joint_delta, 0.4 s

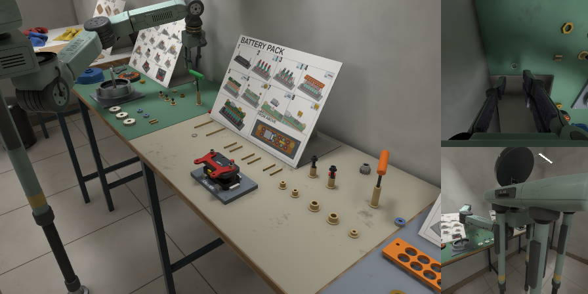R joints -45 104 88 65 88 102 71, 841 171 88, 0 19 -98, -100 1 1, 33. Torso joints 587. Base. Camera 98 -1122 572, 47 71 -52, 81 -58 -5

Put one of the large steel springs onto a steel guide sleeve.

R493476516521516472488500 B500500500
